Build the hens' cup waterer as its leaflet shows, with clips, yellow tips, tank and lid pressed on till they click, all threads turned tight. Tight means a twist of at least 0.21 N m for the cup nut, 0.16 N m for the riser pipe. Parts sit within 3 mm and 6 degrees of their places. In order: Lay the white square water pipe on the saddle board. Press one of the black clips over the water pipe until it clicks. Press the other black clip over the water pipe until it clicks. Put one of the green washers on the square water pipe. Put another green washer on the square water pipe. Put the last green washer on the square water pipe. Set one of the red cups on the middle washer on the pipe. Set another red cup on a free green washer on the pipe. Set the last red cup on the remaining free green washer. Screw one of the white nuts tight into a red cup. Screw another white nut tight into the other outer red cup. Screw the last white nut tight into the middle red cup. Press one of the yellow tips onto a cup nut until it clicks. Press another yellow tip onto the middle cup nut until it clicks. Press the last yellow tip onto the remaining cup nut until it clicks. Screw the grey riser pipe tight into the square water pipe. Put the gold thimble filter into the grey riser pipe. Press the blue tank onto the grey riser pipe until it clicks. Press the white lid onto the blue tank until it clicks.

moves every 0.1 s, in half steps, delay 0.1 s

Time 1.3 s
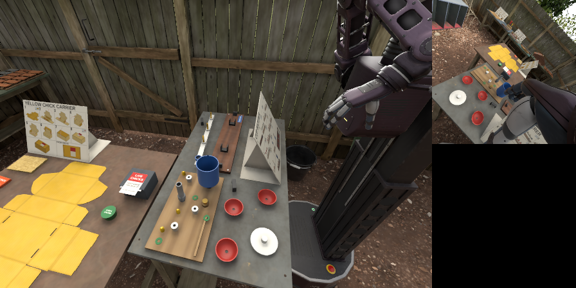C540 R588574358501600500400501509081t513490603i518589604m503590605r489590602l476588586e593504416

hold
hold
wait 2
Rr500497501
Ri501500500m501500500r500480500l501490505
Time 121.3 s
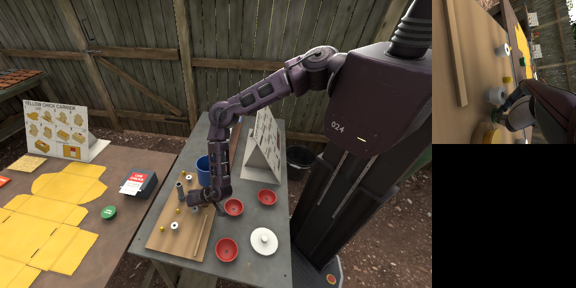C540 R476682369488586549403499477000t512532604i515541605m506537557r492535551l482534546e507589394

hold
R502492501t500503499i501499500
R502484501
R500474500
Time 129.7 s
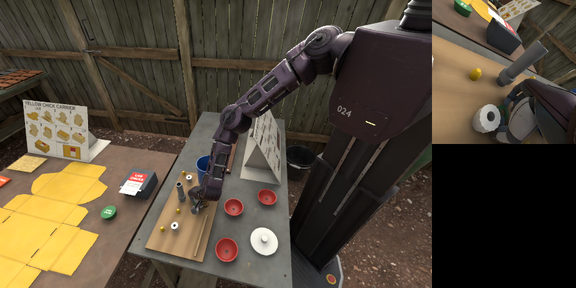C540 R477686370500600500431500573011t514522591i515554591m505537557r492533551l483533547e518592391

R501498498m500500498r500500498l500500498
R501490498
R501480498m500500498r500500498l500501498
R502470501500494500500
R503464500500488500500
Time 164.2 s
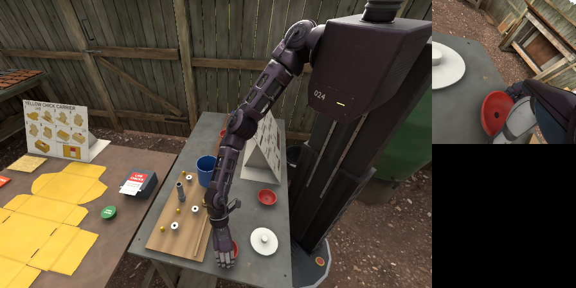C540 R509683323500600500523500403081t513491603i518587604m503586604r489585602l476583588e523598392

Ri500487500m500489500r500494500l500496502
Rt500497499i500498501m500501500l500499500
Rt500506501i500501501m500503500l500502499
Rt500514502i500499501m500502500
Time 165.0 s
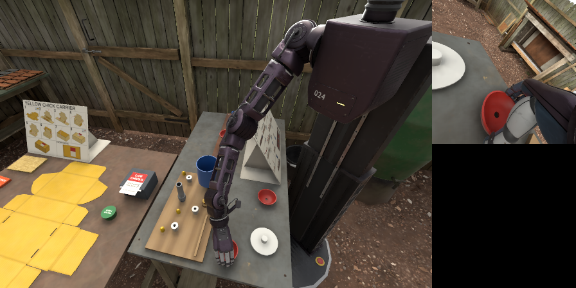C540 R509683323500600500523500403071t513496604i518581606m503579605r489576602l477577590e523598391

Rt501516503i500492500m500494500r500499500
R501488498
R501464498500498500500
R502434501500494500500
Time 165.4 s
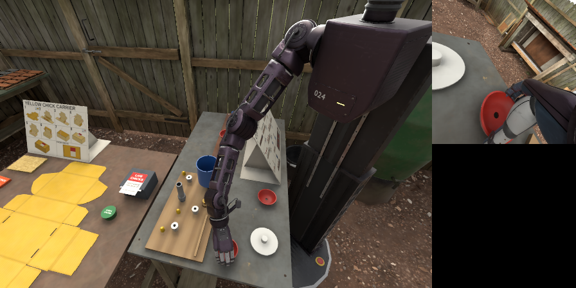C540 R509683323500600500524500403072t513494605i518578605m503578605r489574602l477573592e522598392

R501404506500488500500
R502384514500484500500
R503376520500480500500
R503376535500478500500
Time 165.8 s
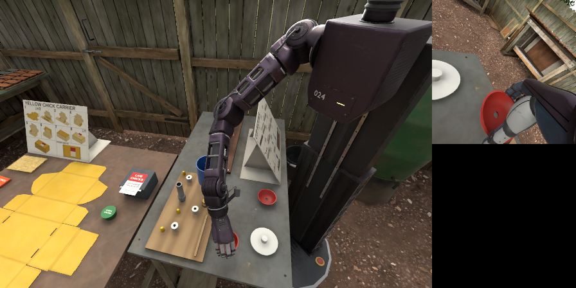C540 R509665324500600500530500405072t513494605i518579605m503578605r489574602l477573592e510590403

R503382552500474500500e450434568
R501400577500472500500
R502430602499470502500
R503460621500470503500t499516502r501499500
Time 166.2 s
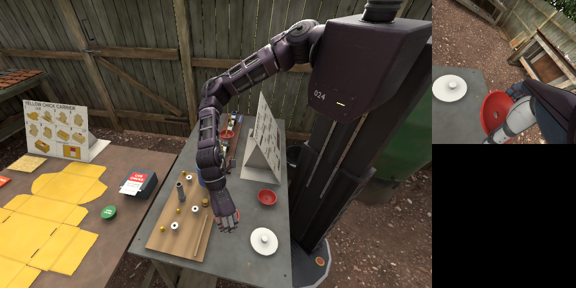C540 R509642334498600499546500411072t513494605i518579605m503578605r489574602l477573592e500577417

R503484631500468503500
R503498634500464503500
R503502634500462503500
R504502629500462503500
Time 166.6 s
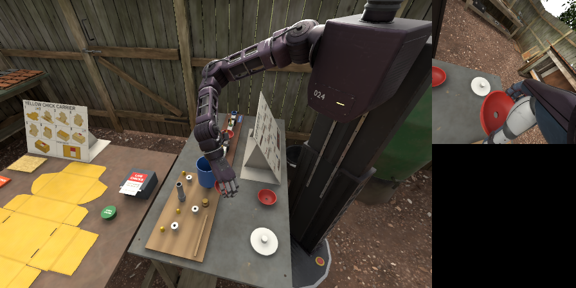C540 R509637360496600498565501424071t513495605i518579605m503578605r490574602l477573592e501570439

R504502632502462501500
R506502633503460502500
R507502632503458502500
R507504632503458500500
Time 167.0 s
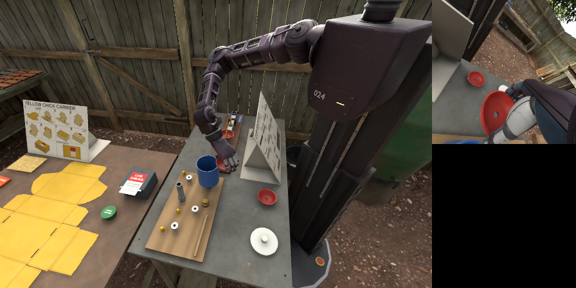C540 R510637387494600497582503443071t513495605i518579605m503578605r490574602l477573592e507563456

R507504632503458500500
R507504635503458500500
R510502631504460498500
R510502631504460498500
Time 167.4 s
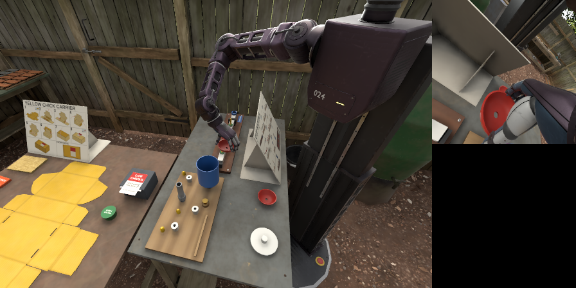C540 R511638415494600497595504470071t513495605i518579605m503578605r490574602l477573592e514554467

R510504631504462498500
R510504631504464498500
R511502630504464498500
R513502631504466498500
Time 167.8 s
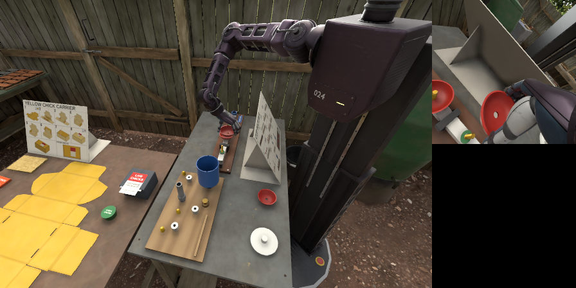C540 R513639442496600497600503496071t513495605i518579605m503578605r490574602l477573592e520546475

R514504632505468496500
R513504631504470498500
R514504629503474500500
R515512625503476500500
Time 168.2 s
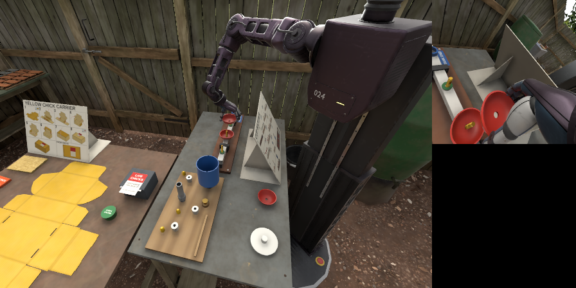C540 R515640469499600499598502519071t513495605i518579605m503578605r490574602l477573592e525540478

R514524622501476498500
R512540600501480498500
R508554572503484500500
R505556539502488501500
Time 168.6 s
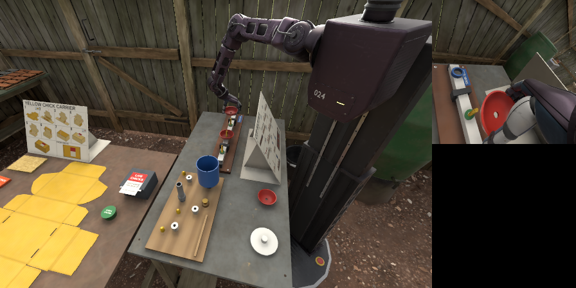C540 R518644494500600499594501535071t513495605i518579605m503578605r490574602l477573592e525541479

R502546514
R500530500502498501500
R501514496
hold
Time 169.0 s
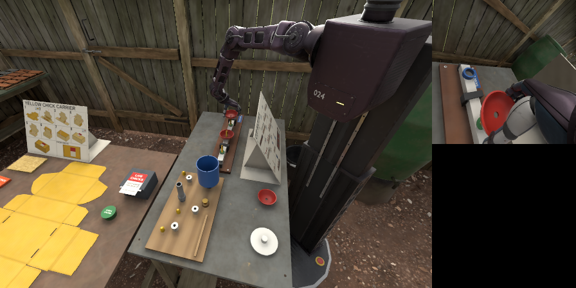C540 R518654500500600499592501540071t513495605i518579605m503578605r490574602l477573592e523550476

hold
hold
hold
R499498494
hold
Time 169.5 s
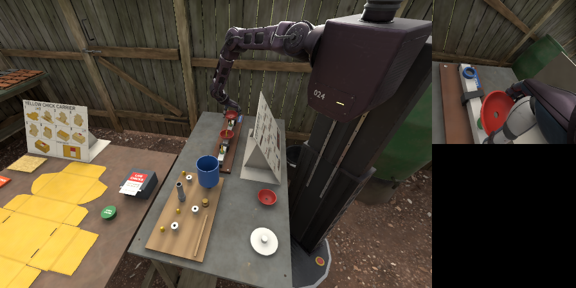C540 R518654499499600500592501540071t513495605i518579605m503578605r490574602l477573592e523550476

hold
hold
R499502494t500514502m501494500r499499500
R499504494
hold
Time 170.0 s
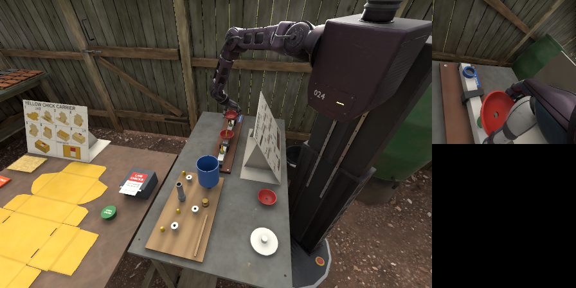C540 R518655499499600500592501540071t513495605i518579605m503578605r489574602l477573592e523550476

R500500497t501515502
hold
hold
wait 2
R501502498t499514502
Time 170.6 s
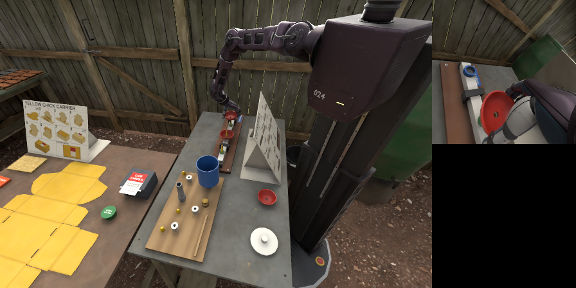C540 R518655499499600500592501540071t514495605i518579605m503578605r489574602l477573592e522551476

R501506498
R501508498
R501510498
R501510498
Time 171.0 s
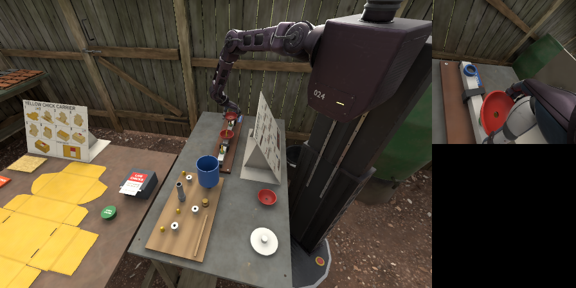C540 R518657499500600500592501540071t513495605i518579605m503578605r489574602l477573592e522552475

R501510496
R500510497
R500510497
R500510497
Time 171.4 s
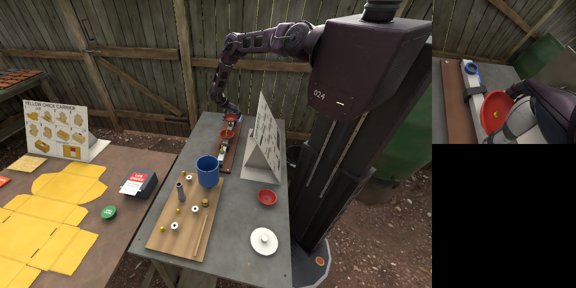C540 R518659499500600500592501540071t513495605i518579605m503578605r489574602l477573592e522554474

R502510497
R501508498
R501508498e492512491
R500510497
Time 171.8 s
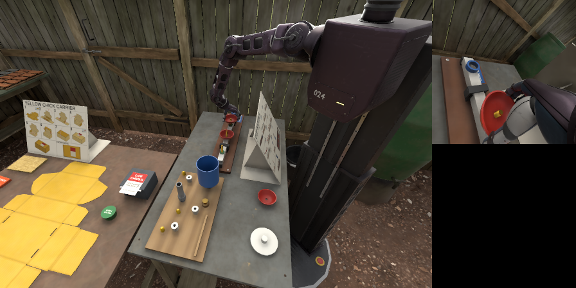C540 R518661499500600500592501540071t513495605i518579605m503578605r489574602l477573592e522557474

R498510496
R501508498
R502508497
R501510498
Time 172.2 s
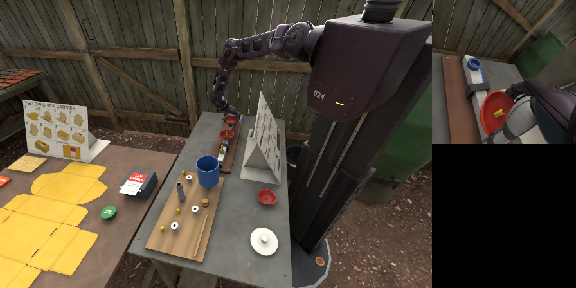C540 R518664499500600500592501540071t513495605i518579605m503578605r489574602l477573592e520559472

R500510497t499514502r501499500
R500510497
R501510498
R502506497
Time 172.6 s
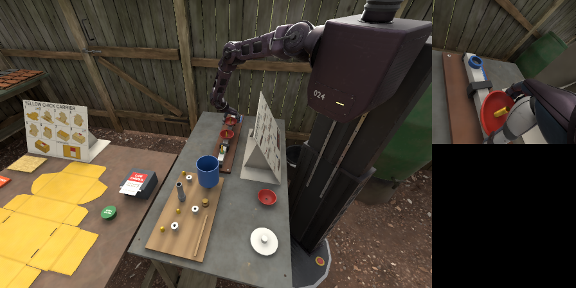C540 R518666499499600500592501540071t513495605i518579605m503578605r489574602l477573592e520561471

R501502498
hold
hold
hold
hold
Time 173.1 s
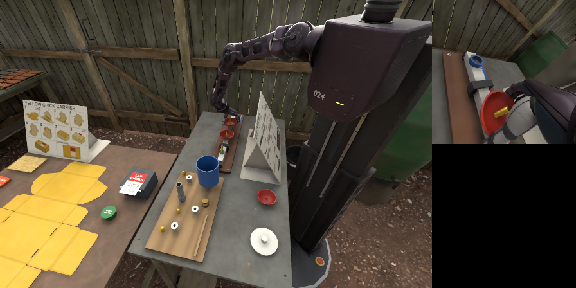C540 R518667499499600500592501540071t513495605i518579605m503578605r489574602l477573592e520563470

Rt500507502i499496501m500497501
Rt499500500i500500501m500499500r500499500
Rt500499500i500502500m500502500r500502500l500502500
Rt500497499i500504499m500504499r500505500l500504499
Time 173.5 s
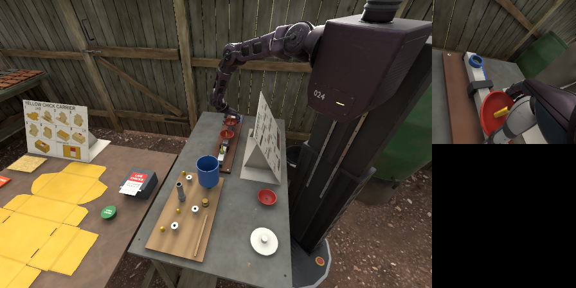C540 R518667499499600500592501540074t513492604i518580605m503578605r489574602l477573592e520563470

Rt500494498i500513498m500514499r500517500l500513494
Rt499487493i500516495m500516497r500519497l500517491
Rt500492496i500509497m500511498r500514497
Rt500498499l499509494
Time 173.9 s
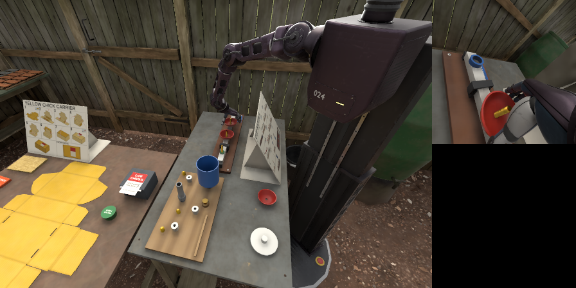C540 R518667499499600500592501540081t512483600i518594602m503593604r489592601l477586587e520563470

Rt501503501l499505496
R501490496i500502498
R501476496
R501460498
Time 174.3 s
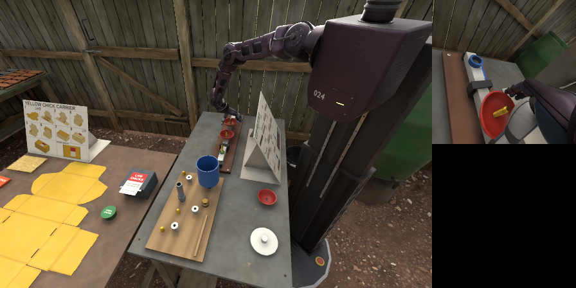C540 R518666498499600500592501540081t513485601i518591603m503594603r489595599l477591584e520562471

R501444498i500503498l499503498
R500440497
R501446498
R501464498i500503498l500500499
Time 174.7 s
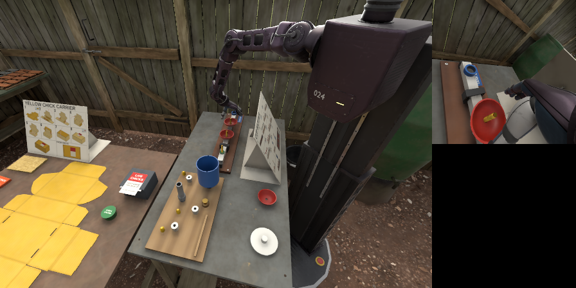C540 R518655499499600500592501540081t513485601i518591604m503594603r489595599l476593582e522552475

Ri500503498l500499500
R500496497i500503498
Ri500503498
Rl500500501
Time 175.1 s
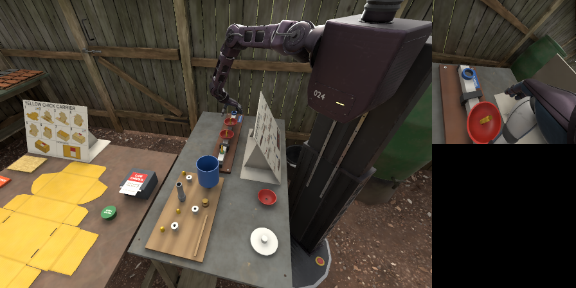C540 R518652499499600500592501540081t513485601i518591604m503594603r489595599l476592582e523548477

B500500501
B499502510
B497504527
B494507545
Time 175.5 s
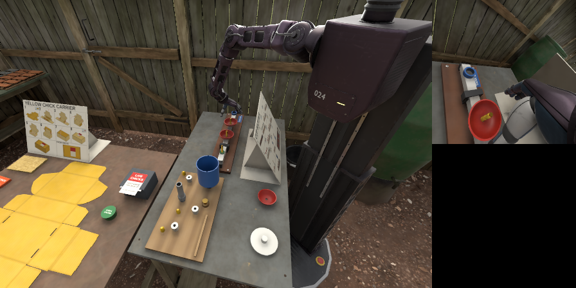C540 R516652497499600500591501542081t513485601i518590604m503594603r489595599l476592583e522548476

B493509557
B492510560
B493509557
B494507547
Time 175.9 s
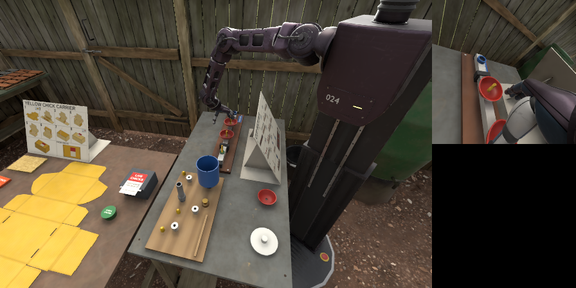C540 R504652479500600500583501556081t513485601i518590604m503594603r489595599l476592583e514548461

B497504529
R500500500 B499502512
hold
hold
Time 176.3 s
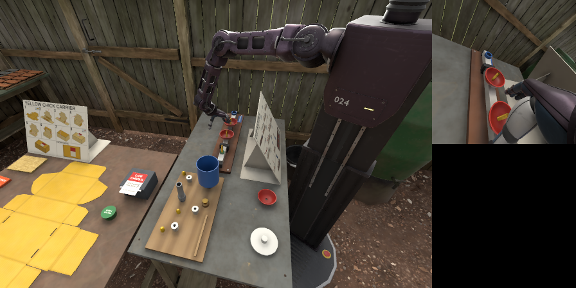C540 R500652471500600500578500562081t513485601i518591604m503594603r489595599l476592583e510548451

Ri500503498
Ri500503498
Ri500503498
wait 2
R502484481500506500500
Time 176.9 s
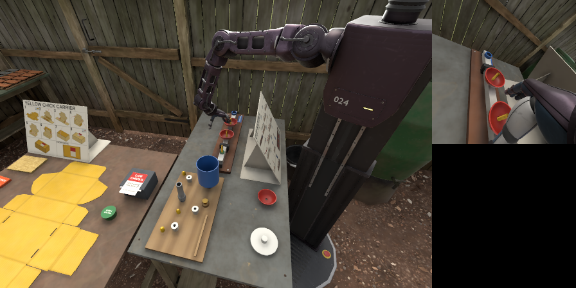C540 R500652471500600500578501562081t513485601i517590604m503594603r489595599l476592583e510548451

R502472461500516500500
R501466430500530500500
R502472403500540500500
R501476387500546500500
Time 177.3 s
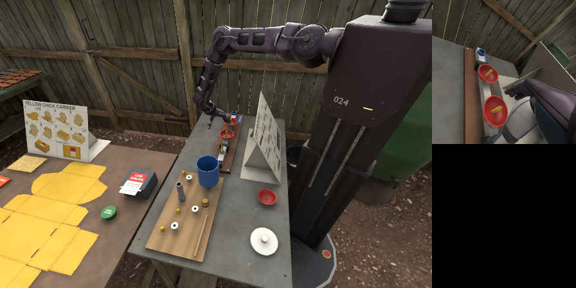C540 R500648464499600499585501553081t513485601i517590604m503594603r489595599l476592583e511544452

R502478383500552500500
R503480384498554499500
R506482384498554499500
R510482382498552499500
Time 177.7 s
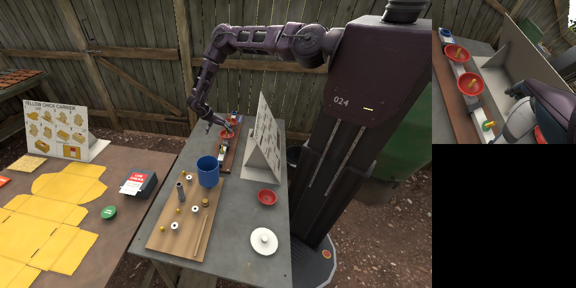C540 R500643441499600500598501521081t513485601i517590604m503594603r489595599l476592583e510544451

R516482378500550497500
R522482376500548497500
R531482375498542499500
R541484378498534499500i500503498
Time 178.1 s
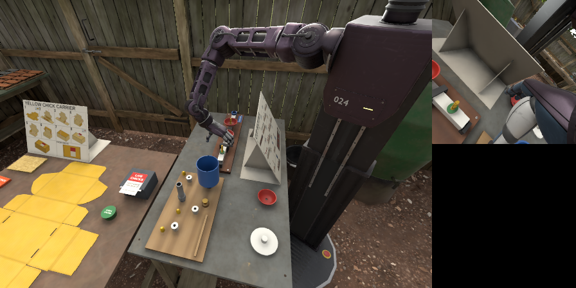C540 R503639417500600500599500485081t513485601i517591604m503594603r489595599l476592583e508546449

R553486382498524499500i500503498
R569488391498514499500
R584490403
R600494423499494502500
